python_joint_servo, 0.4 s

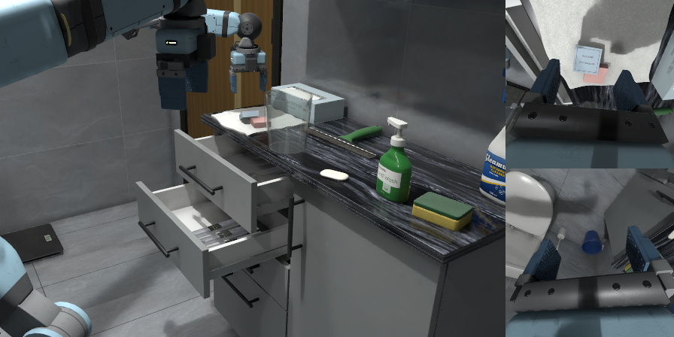R joints 95 5 -83 80 -87 99 -104, 584 80 1116, 0 0 -100, 0 100 0, 94. L joints 68 81 -74 74 88 -84 -71, 524 768 950, 0 0 -100, 90 44 0, 76. Torso joints 274. Camera 866 -672 1331, -20 89 -40, 97 22 1
right.servo_j([1.657, 0.079, -1.441, 1.392, -1.510, 1.721, -1.816])
right.gripper.move(0.094)
left.servo_j([1.195, 1.410, -1.285, 1.288, 1.538, -1.474, -1.246])
left.gripper.move(0.076)
torso.move(0.274)

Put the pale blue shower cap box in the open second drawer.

left.servo_j([1.135, 1.420, -1.272, 1.238, 1.729, -1.381, -1.332])
